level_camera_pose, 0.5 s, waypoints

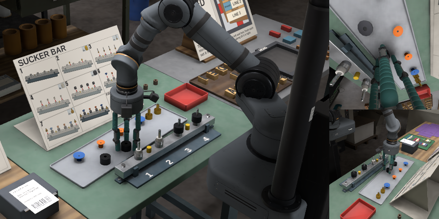R -70 1022 1417, 1 100 0, -89 1 46, 46. Camera 1046, 3 53 85, 100 -5 0
R483755604501600500411501546046

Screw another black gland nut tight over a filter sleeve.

R482755604501600500411500546023
